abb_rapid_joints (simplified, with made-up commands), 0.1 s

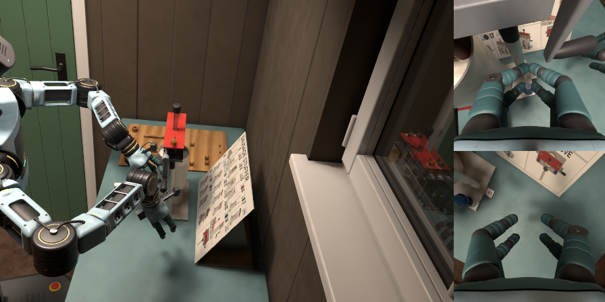R joints 92 66 -95 114 -102 70 -55, 506 -251 909, 33 9 -94, 26 -97 0, 34, tips 19 -25 131, 19 25 131, -19 25 131, -19 -25 131. L joints 81 20 -85 105 -135 68 -32, 527 -76 949, 60 -37 -71, -53 -85 -1, 0, tips 19 6 130, 19 -7 130, -19 -12 131, -19 10 131. Torso joints 641. Base. Camera 263 -1161 1870, 34 75 -57, 94 -33 13
T_ROB_R: MoveAbsJ [92.3,66.4,-94.8,114.4,-101.6,70.4,-54.7], v10, fine, tool0;
T_ROB_R: g_MoveTo 34.1;
T_ROB_R: Set_thumb [18.6,-25.0,130.7];
T_ROB_R: Set_index [18.6,25.4,131.3];
T_ROB_R: Set_middle [-18.6,25.4,131.0];
T_ROB_R: Set_ring [-18.6,-25.0,131.0];
T_ROB_L: MoveAbsJ [81.0,20.4,-85.1,105.2,-134.8,67.7,-31.8], v10, fine, tool0;
T_ROB_L: g_MoveTo 0.0;
T_ROB_L: Set_thumb [18.7,6.1,130.4];
T_ROB_L: Set_index [18.6,-7.1,130.3];
T_ROB_L: Set_middle [-18.6,-12.4,130.9];
T_ROB_L: Set_ring [-18.6,9.8,131.0];
Set_torso [641.3];
Set_base [0.0,0.0,0.0];

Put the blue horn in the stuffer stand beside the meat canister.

T_ROB_R: g_MoveTo 34.4;
T_ROB_R: Set_ring [-18.6,-25.6,130.9];
T_ROB_L: MoveAbsJ [79.8,20.5,-86.1,105.1,-137.0,66.5,-31.0], v50, fine, tool0;
T_ROB_L: Set_thumb [18.7,4.2,129.6];
T_ROB_L: Set_index [18.6,-3.7,129.2];
T_ROB_L: Set_middle [-18.6,-7.2,129.3];
T_ROB_L: Set_ring [-18.6,4.6,129.2];
